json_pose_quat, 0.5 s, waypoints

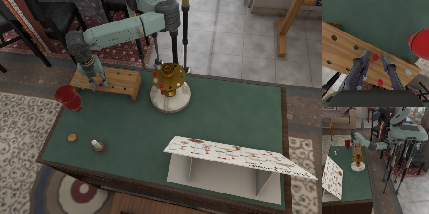R 710 15 111, 0 0 -100, 59 -81 -1, 36. Base. Camera 1116 559 920, -41 -25 -88, -37 92 -9
{"arm": {"position": [0.710, 0.015, 0.111], "rotation": [0.003, -0.950, -0.312, 0.001], "gripper": 0.036}, "base": [0.000, 0.000, 0.000]}

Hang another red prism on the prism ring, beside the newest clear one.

{"arm": {"position": [0.710, 0.015, 0.107], "rotation": [-0.002, -0.950, -0.312, 0.000], "gripper": 0.014}}
